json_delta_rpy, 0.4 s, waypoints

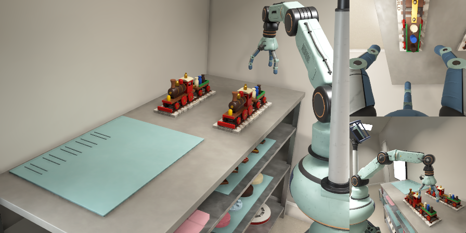R 399 -521 205, 2 -2 -100, 87 -50 2, 126, tips 0 -72 147, 61 35 148, -61 35 148. Base. Camera -189 1202 683, 50 -78 -39, -84 -54 1

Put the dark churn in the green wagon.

{"arm": {"position": {"x": -34.6, "y": 0.3, "z": 56.8}, "rotation": {"roll": 0.2, "pitch": 0.2, "yaw": 0.0}, "grip": 1.00, "thumb": {"thumb_x": 0.0, "thumb_y": -11.0, "thumb_z": -1.2}, "index": {"index_x": 10.6, "index_y": 6.1, "index_z": -1.2}, "middle": {"middle_x": -10.5, "middle_y": 5.7, "middle_z": -1.2}}}
